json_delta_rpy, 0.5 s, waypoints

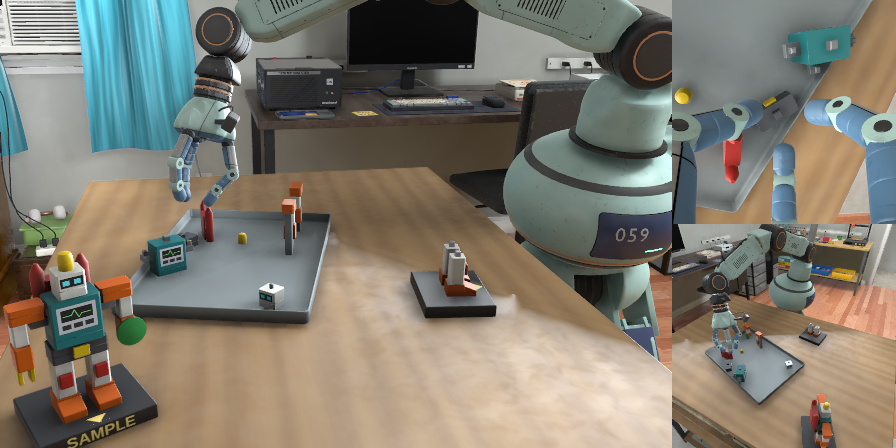R 22 -745 96, 30 -24 -93, -14 -97 20, 36, tips 0 -26 146, 22 13 146, -23 13 146. Base. Camera 1053 -667 423, -93 14 -35, 14 99 1

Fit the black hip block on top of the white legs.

{"arm": {"position": {"x": -10.5, "y": -20.7, "z": -44.6}, "rotation": {"roll": 0.0, "pitch": -2.0, "yaw": -4.9}, "thumb": {"thumb_x": 0.0, "thumb_y": -0.9, "thumb_z": 0.0}, "index": {"index_x": 0.1, "index_y": 0.0, "index_z": 0.0}, "middle": {"middle_x": -0.1, "middle_y": 0.2, "middle_z": 0.0}}, "base": {"forward": 0.0, "left": 0.1, "turn_left": 0.0}}
